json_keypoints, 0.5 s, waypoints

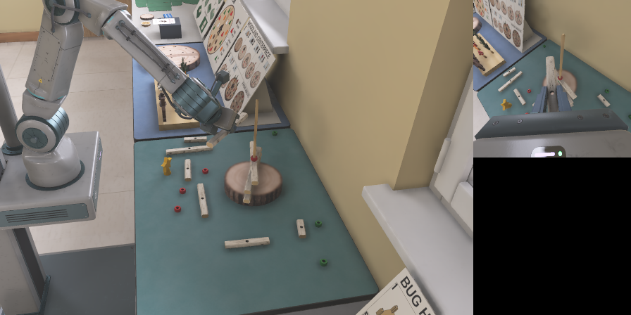R 552 -120 270, 45 53 -72, 76 -65 0, 18. Camera 384 -1112 910, 15 79 -59, 98 -18 2
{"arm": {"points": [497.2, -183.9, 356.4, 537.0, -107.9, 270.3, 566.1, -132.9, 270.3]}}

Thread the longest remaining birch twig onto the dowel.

{"arm": {"points": [589.1, -152.8, 427.0, 606.8, -68.6, 341.9, 635.1, -80.2, 341.9]}}
